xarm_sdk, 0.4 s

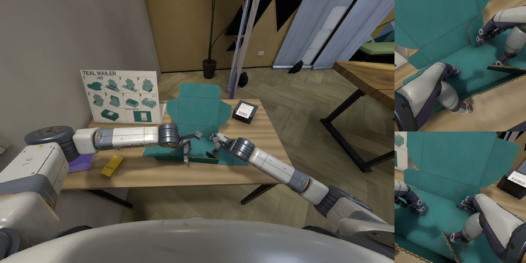R 487 -74 808, 5 47 -88, 100 -9 1, 75, tips 16 2 124, 21 92 125, 4 92 125, -13 93 121, -27 94 107. L 435 45 815, -31 -19 -93, -95 5 31, 88, tips 15 4 124, 21 -98 125, 4 -99 125, -12 -101 121, -27 -98 106. Base. Head 0 52. Camera 121 0 1401, 62 0 -79, 0 -100 0
right.set_servo_cartesian([487.2, -73.6, 807.9, 179.7, -28.0, 85.0])
right.set_gripper_position(660)
right.move_thumb(16.3, 2.4, 124.5)
right.move_index(21.3, 91.8, 125.2)
right.move_middle(3.9, 92.1, 125.1)
right.move_ring(-12.6, 93.1, 121.4)
right.move_little(-27.4, 94.4, 107.2)
left.set_servo_cartesian([434.9, 44.9, 815.3, 161.6, -11.1, -89.3])
left.set_gripper_position(779)
left.move_thumb(14.8, 4.1, 123.9)
left.move_index(21.1, -98.5, 125.2)
left.move_middle(4.0, -99.3, 124.9)
left.move_ring(-12.5, -101.0, 120.8)
left.move_little(-27.4, -97.6, 105.8)
base.move(0.0, 0.0, 0.0)
head.move(0.0, 52.0)

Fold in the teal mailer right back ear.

right.set_servo_cartesian([465.2, -112.0, 805.9, 179.9, -27.9, 84.9])
right.set_gripper_position(675)
right.move_thumb(15.6, 0.4, 124.0)
right.move_index(20.9, 92.2, 124.8)
right.move_middle(3.9, 92.7, 125.5)
right.move_ring(-12.7, 93.7, 121.1)
right.move_little(-27.3, 94.7, 107.7)
left.set_servo_cartesian([428.9, 46.5, 798.4, 157.6, -11.1, -88.7])
left.set_gripper_position(835)
left.move_thumb(14.8, 3.8, 123.6)
left.move_index(21.0, -98.4, 125.2)
left.move_middle(2.0, -110.7, 126.8)
left.move_ring(-13.0, -99.2, 121.6)
left.move_little(-27.6, -99.2, 105.6)
